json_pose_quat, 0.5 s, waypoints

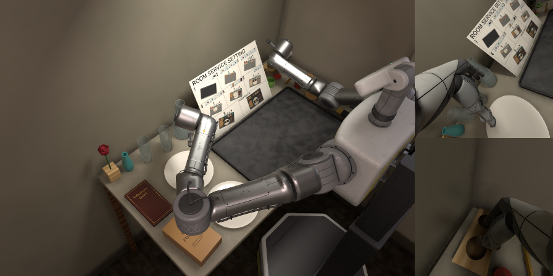R 758 -478 22, 34 6 -94, 2 -100 -5, 11, tips 15 28 134, 17 65 135, 7 47 73, -11 44 64. L 602 294 194, 0 0 -100, -83 55 0, 104, tips 9 10 133, 25 -112 135, 6 -113 135, -11 -113 131. Base. Camera -105 870 1282, 45 -43 -78, -69 -72 0
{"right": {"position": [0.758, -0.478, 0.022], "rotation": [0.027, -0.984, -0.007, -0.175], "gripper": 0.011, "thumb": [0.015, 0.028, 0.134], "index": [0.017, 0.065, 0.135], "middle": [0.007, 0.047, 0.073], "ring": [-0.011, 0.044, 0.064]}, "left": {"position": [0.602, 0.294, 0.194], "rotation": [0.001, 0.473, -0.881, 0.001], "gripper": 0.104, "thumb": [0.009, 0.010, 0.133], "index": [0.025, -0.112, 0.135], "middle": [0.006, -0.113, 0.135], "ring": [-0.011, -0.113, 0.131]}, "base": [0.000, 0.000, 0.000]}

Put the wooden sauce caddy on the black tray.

{"right": {"position": [0.743, -0.462, 0.065], "rotation": [0.036, -0.983, -0.061, -0.172], "gripper": 0.000, "thumb": [0.015, 0.034, 0.133], "index": [0.018, 0.059, 0.134], "middle": [0.007, 0.048, 0.070], "ring": [-0.011, 0.046, 0.062]}}
